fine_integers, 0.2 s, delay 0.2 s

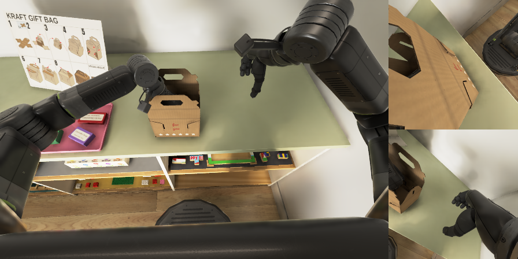R 431 -173 1053, 0 0 -100, 100 10 0, 70, tips 15 4 124, 21 89 125, 4 90 125, -12 90 121, -27 92 108. L 439 82 864, 1 31 -95, 1 95 31, 44, tips 14 -6 124, 15 -87 125, 6 -44 68, -10 -41 60, -22 -41 54. Base. Head -2 57. Camera 75 -3 1388, 52 -2 -85, -4 -100 0
43096,-17264,105301,-21115,-23247,-24,6984,1520,440,12441,2057,8876,12543,401,8973,12511,-1202,8974,12138,-2736,9199,10816,43916,8215,86403,246,30980,4897,4440,1450,-578,12418,1485,-8653,12541,620,-4385,6817,-979,-4067,6000,-2198,-4053,5406,0,0,0,-399,9932

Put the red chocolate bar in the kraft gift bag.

43097,-17268,105303,-21120,-23255,-10,7013,1452,477,12437,2060,8840,12544,395,9028,12507,-1208,8945,12138,-2732,9195,10818,43882,8178,92010,249,30982,4899,4377,1444,-683,12419,1489,-8703,12539,620,-4385,7317,-975,-4020,6557,-2151,-3979,5764,15,6,-2,-406,9928
